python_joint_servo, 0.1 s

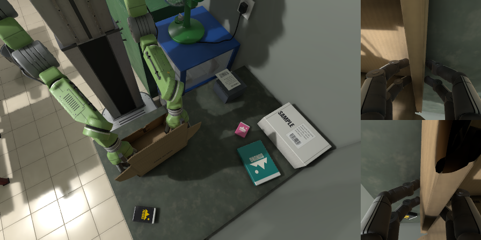R joints -14 -27 57 51 15 -62 -66, 517 -98 24, 45 9 -89, -13 99 3, 4, tips 19 -6 143, 18 14 143, -18 12 145, -18 -7 145. L joints -6 -18 32 77 25 -82 -57, 497 144 29, 36 -7 -93, -5 99 -10, 26, tips 18 15 147, 18 -28 148, -18 -24 148, -18 14 147. Torso joints 826. Base. Camera 726 -10 799, -35 23 -91, 51 86 2
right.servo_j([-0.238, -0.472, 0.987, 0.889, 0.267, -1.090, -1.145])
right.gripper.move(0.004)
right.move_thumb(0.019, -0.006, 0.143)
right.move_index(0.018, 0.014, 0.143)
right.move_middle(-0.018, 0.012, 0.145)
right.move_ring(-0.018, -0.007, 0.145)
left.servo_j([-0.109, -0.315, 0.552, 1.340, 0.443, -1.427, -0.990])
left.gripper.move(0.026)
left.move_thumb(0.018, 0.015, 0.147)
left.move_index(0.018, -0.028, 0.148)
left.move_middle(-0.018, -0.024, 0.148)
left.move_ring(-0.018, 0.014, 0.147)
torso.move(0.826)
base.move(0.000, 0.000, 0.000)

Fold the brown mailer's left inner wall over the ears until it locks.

right.servo_j([-0.240, -0.476, 0.983, 0.894, 0.254, -1.076, -1.142])
right.gripper.move(0.000)
right.move_thumb(0.019, 0.011, 0.133)
right.move_index(0.018, 0.002, 0.141)
right.move_middle(-0.018, -0.014, 0.130)
right.move_ring(-0.018, 0.021, 0.125)
left.servo_j([-0.046, -0.326, 0.546, 1.351, 0.536, -1.401, -1.098])
left.gripper.move(0.011)
left.move_thumb(0.018, 0.008, 0.144)
left.move_index(0.018, -0.013, 0.144)
left.move_middle(-0.018, -0.009, 0.143)
left.move_ring(-0.018, 0.004, 0.143)
